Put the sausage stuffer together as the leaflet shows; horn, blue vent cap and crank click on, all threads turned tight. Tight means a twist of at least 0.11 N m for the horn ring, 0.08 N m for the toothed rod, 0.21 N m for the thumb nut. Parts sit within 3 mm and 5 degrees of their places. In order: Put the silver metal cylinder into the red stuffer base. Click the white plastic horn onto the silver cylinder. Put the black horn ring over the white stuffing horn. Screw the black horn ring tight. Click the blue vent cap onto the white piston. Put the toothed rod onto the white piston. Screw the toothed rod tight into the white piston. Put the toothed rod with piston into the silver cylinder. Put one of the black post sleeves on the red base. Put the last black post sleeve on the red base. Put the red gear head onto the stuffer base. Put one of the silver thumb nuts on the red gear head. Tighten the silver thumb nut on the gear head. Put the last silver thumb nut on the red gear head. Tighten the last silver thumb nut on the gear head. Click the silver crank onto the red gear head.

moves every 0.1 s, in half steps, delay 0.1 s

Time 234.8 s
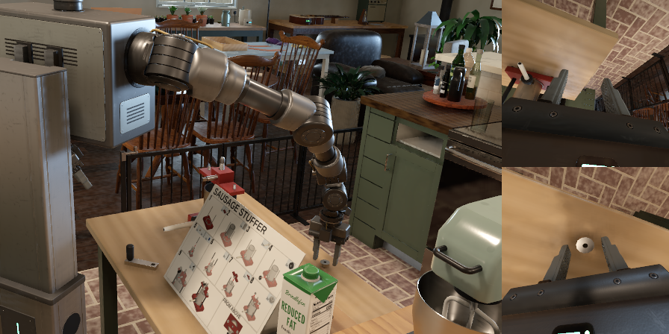C521 R569709604500600500589500454052e541592573 L381671638540587530440500580056e298607658

hold
R499506498
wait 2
R500500500500500500460
R501500502500500500460
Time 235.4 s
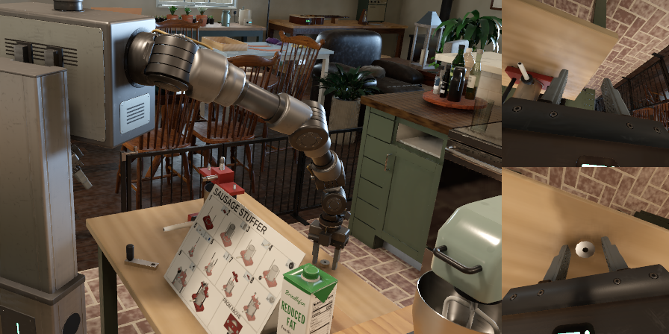C521 R569711604500600500589500454052e540594574 L381671638540587530440500580056e298607658

R500500500500500500460
R498500501500500500461
hold
hold
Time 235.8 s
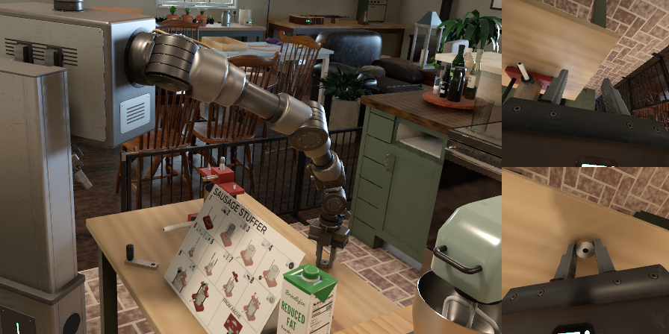C521 R569711604500600500589500454028e540594574 L381671638540587530440500580056e298607658

R500488500
R500468500
R494444502500492500500
R477428507500478500500
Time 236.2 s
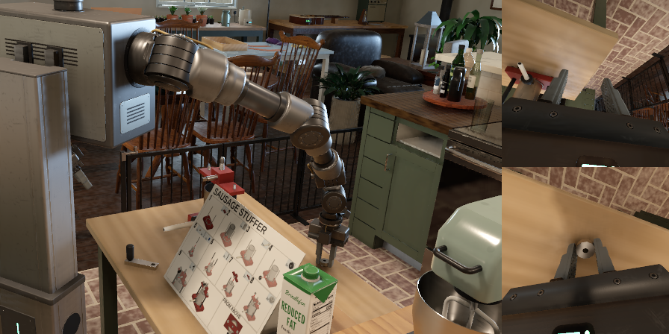C521 R569708604500600500589500454028e543588572 L381671638540587530440500580056e298607658

R456424513500458500500
R435430521500440500500
R424438524500428500500e518448489
R420442525500424500500e512460492
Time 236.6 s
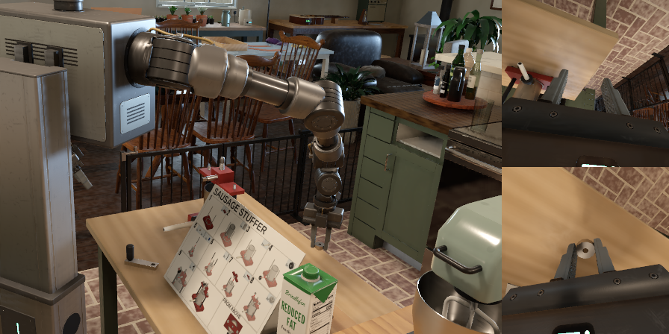C521 R560694607501600500598499482028e549575568 L381671638540587530440500580056e298607658

R418442528498424501500e507466502
R418442528498424501500e504472505
R418442528498424501500
R420442525501424502500
